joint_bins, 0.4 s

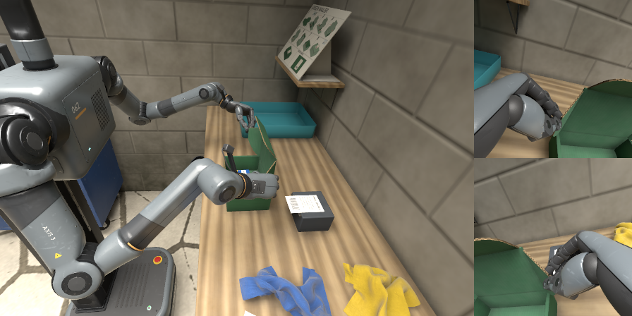R joints 12 21 -16 119 28 -60 64, 604 -94 189, 20 76 -62, 97 -25 1, 1, tips 17 38 124, 24 58 125, 6 53 125, -13 51 121. L joints 6 36 0 116 55 -57 51, 603 228 188, 19 -77 -61, -97 -25 1, 0, tips 17 -41 123, 24 -52 124, 6 -52 124, -13 -48 121. Torso joints 681. Base. Camera 444 -617 662, 11 80 -59, 99 -10 5

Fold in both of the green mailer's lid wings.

136 135 125 125 161 128 106 0 128 129 127 127 125 127 128 126 128 128 128 128 136 133 125 123 161 121 100 0 128 128 128 128 128 128 128 128 128 128 128 128 128 128 128 128
